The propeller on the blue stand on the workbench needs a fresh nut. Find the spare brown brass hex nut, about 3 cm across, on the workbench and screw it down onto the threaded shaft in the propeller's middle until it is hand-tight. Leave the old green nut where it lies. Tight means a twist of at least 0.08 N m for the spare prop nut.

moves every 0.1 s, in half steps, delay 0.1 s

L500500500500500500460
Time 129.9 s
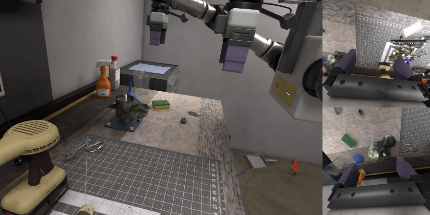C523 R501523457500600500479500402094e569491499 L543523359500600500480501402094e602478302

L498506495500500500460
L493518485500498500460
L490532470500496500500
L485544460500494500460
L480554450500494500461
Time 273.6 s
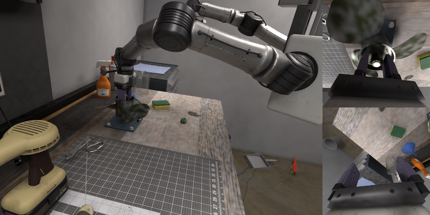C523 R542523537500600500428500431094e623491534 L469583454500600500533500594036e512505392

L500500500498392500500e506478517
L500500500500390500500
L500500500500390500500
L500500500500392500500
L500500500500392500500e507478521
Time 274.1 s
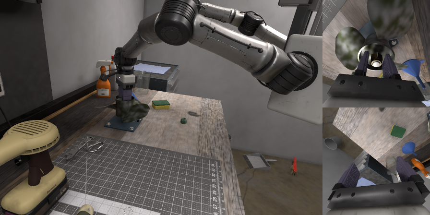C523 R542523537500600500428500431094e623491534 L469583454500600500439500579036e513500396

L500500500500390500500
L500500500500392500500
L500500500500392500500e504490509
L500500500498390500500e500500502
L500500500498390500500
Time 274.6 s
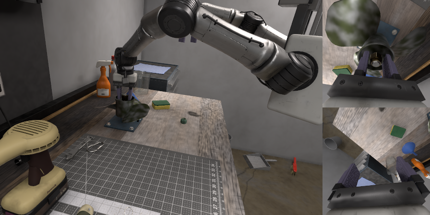C523 R542523537500600500428500431094e623491534 L469583454500600500400500502036e515496400

L500500500500392500500e500502498
L500500500500390500500
L501502498500390500500e499502496
L500500500500392500500e499504494
L500500500500392500500e500502498
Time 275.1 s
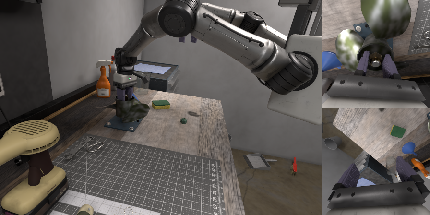C523 R542523537500600500428500431094e623491534 L469583454500600500454500411036e515495400

L500500500500390500500e500500498
L500500500500390500500
L500500500500392500500e500498502
L500498502500392500500e499504496
L500500500500390500500e500502498
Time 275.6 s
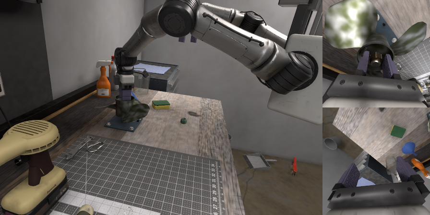C523 R542523537500600500428500431094e623491534 L469583454500600500551500414036e515495401

L500500498498390500500e500498502
L500500500498390500500e501496504
L500500500500398500500
L500500500500436500500
hold
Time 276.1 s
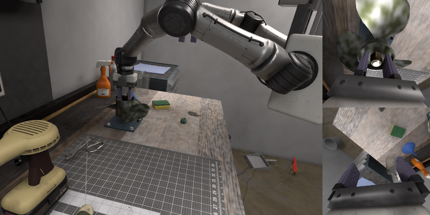C523 R542523537500600500428500431094e623491534 L469583454501600500600499495036e515495401

L500500500500496500500
L500500500500500502485
hold
hold
hold
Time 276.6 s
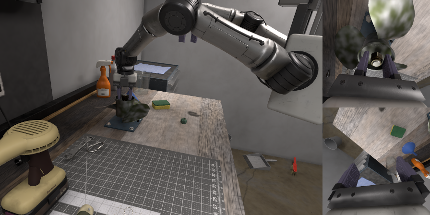C523 R542523537500600500428500431094e623491534 L469583454500600500600500506036e516494402

hold
hold
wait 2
L500500500500544500500
L500500500500590498500
L500500500500608498500
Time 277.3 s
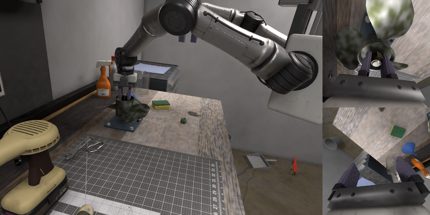C523 R542523537500600500428500431094e623491534 L469583454500600500600500493026e515495401

L500500500500608500500
L500500500500608500500
L500500500500608498500
L500500500500610498500
L500500500500610500500
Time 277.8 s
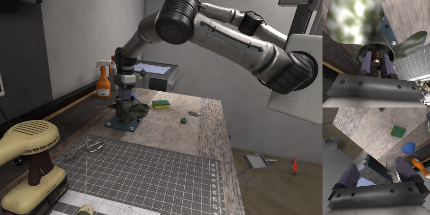C523 R542523537500600500428500431094e623491534 L469583454500600500549500413026e513501395

L502500500500608500500
L502500500500608498500
L502500500500610498500
L501500498500610500500e500500500
L501500498500608500500
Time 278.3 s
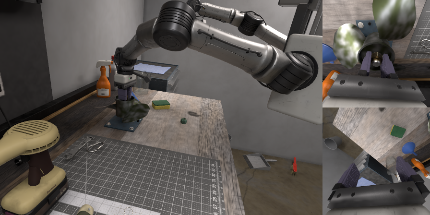C523 R542523538500600500428500431094e623491534 L469583454500600500461500408026e512505392

L501500498500608498500e501496504
L500500498500610500500e501494504
L500500498500610500500
L500500498498610500500e500498502
L500500498500608500500
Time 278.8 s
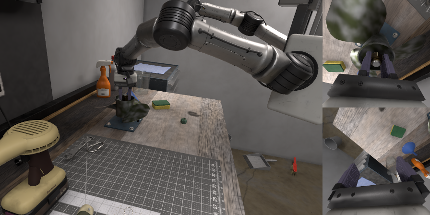C523 R542523538500600500428500431094e623491534 L469584454500600500400500494026e512505392

L500500498500608500500e500502498
L500500498500610500500e501496504
L500500498500610500500
L500500498500608500500e500500500
L498500499500610500500e500498502
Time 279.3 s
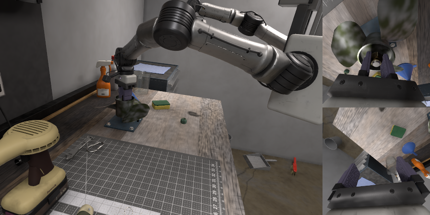C523 R542523538500600500428500431094e623491534 L469584454500600500441500581026e512505392

L498500499500610500500
L498500499500608500500e500498502
L498500499500602500510
L498500499500566500500
hold
